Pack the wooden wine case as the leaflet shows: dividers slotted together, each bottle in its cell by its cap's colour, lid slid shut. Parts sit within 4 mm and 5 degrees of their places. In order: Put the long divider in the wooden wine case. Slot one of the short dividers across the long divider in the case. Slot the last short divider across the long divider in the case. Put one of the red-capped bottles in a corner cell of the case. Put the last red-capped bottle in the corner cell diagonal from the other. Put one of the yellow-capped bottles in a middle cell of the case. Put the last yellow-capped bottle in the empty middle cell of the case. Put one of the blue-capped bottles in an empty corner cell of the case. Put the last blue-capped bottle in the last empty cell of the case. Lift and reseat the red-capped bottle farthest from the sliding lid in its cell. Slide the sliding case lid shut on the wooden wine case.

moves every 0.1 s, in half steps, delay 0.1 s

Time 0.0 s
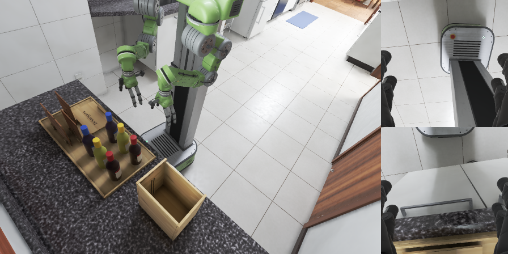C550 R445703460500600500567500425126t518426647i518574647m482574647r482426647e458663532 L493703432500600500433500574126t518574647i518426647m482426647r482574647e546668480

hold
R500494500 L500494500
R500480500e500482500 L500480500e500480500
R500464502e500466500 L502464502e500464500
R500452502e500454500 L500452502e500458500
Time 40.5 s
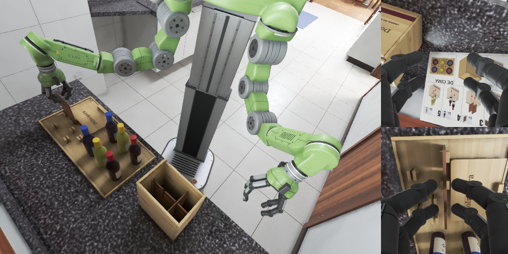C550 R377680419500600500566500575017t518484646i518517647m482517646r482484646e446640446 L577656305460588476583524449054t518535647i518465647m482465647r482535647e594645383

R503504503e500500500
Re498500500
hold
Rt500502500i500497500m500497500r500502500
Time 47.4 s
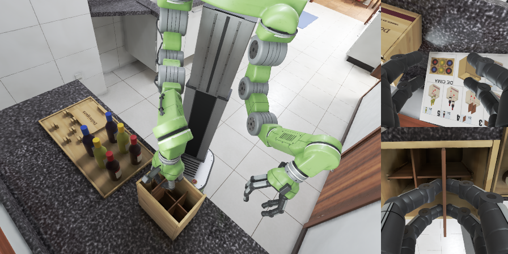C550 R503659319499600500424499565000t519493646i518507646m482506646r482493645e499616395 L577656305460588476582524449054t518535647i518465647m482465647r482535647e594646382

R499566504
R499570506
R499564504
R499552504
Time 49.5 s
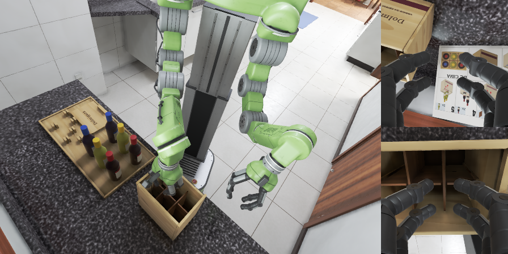C550 R500663321499600499426500567032t519476647i518524647m482523647r482476647e497619397 L556654308461586467584519449037t518527647i518474647m482474647r482526647e583652387

R406476553502528500500 L388494532487496501500i500499500m500499500
R400490559502532500500 L391494537487496501500
R400494561502534500500e458502542 L394496542488498499500
R401496564502534500500e459494544 L397500546488498499500
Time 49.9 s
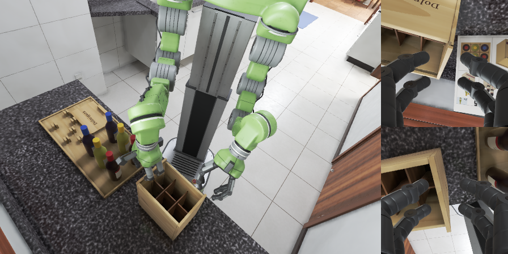C550 R481657331499600499442500581038t519473646i518527647m482526647r482473647e488619407 L532653315462583458585514450038t518527647i518473647m482473647r482526647e573656393

R401498564502534500500e460494542 L400500551487496501500
R403500566502534500500e462498543 L403502556487496501500
R405502567502534500500 L404502560487496501500
R407504567500536500500 L407502565487498501500
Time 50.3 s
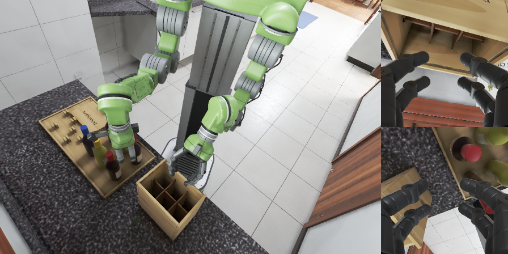C550 R463657343499600500461500592038t519473646i518527647m482527647r482473647e482619414 L513653324463579451587510451038t518527647i518473647m482473647r482526647e566659399

R408504569500538500500 L410504570487498501500
R412506572502538500500 L414508573489496502500
R414506573502538500500 L419506576489496502500
R416508573502538500500 L422510581488498499500
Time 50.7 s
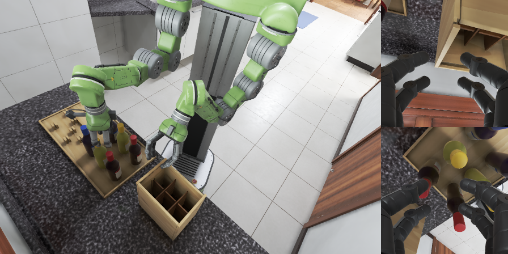C550 R440658359500600500491500600038t519473646i518527647m482527647r482473647e473621425 L491654340465574442588506453038t518527647i518473647m482473647r482526647e556662410

R418510574502538500500 L426512582488498499500
R420512574500538500500 L428514582489498502500
R420514574500538502500 L433512579489498502500
R421518576502540502500 L448514568492498500500
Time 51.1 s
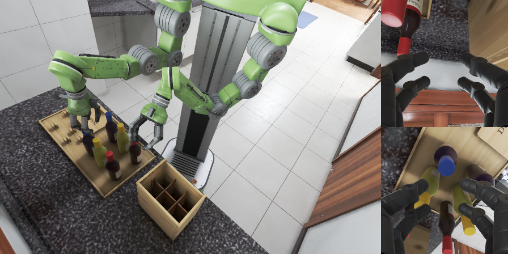C550 R422661375500600500519500598038t519473646i518527647m482527647r482473647e467624433 L474657357466569435589502455038t518527647i518473647m482473647r482526647e551663419

R423518577502540500500 L465512547494498501500
R426518573500538500500 L482508527
R431520570500536500500 L495504511
R441518561502530502500
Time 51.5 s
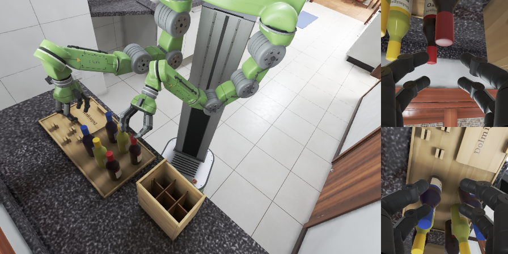C550 R405665391501600499547500588038t519473646i518527647m482527647r482473647e460628438 L467659366467566432590500456038t518527647i518473647m482473647r482526647e549663423

R459510544502522502500e478504514
R478506526500512502500e486500507
R493500513e493500503
Re496502499
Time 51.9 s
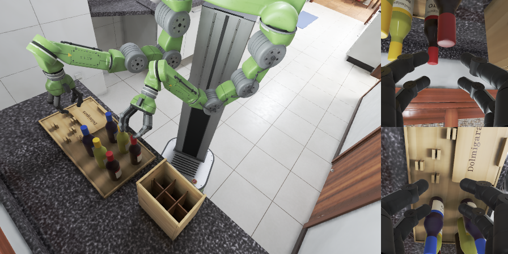C550 R396668399500600500559500581038t519473646i518527647m482527647r482473647e457629440 L467659366467566433590500456038t518527647i518473647m482473647r482526647e549663423

R504498501502500500500
hold
hold
hold
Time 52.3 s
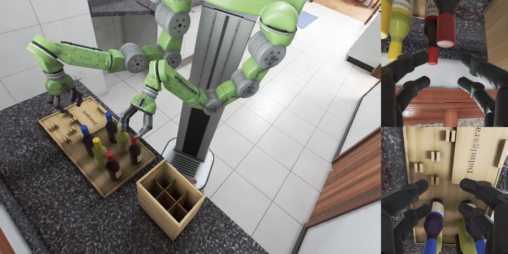C550 R396668399500600500559499581038t519473646i518527647m482527647r482473647e457629440 L467659365467566433590500456038t518527647i518473647m482473647r482526647e549663423

hold
R506496501 L504498501
hold
hold
hold
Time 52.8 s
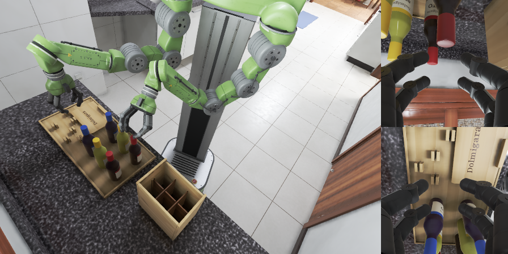C550 R397668399500600500559499581038t519473646i518527647m482527647r482473647e458629440 L467659365467566433590500456038t518527647i518473647m482473647r482526647e549663423

L504514501
L504526501
L504528501
L504522501
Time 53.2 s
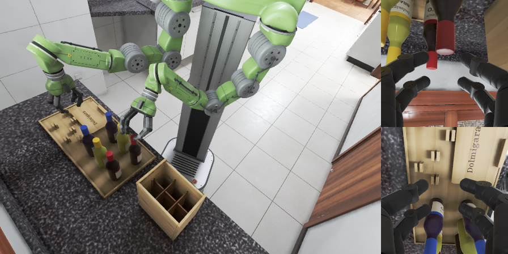C550 R396668399500600500559499581038t519473646i518527647m482527647r482473647e458629440 L467664365467566433590500456038t518527647i518473647m482473647r482526647e551664423

L504512501
hold
L502500502
hold
Lt500497500i500503500m500503500r500497500
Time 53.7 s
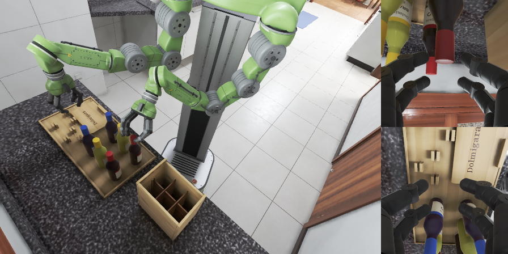C550 R396668399500600500559499581038t519473646i518527647m482527647r482473647e458629440 L467666365467566433590500456038t518527647i518473647m482473647r482526647e552665423

Lt500494500i500505500m500505500r500495500
L502498500i500505500m500505500r500495500
Lt500494500i500505500m500505500r500494500
Lt500495500i500505500m500505500r500494500
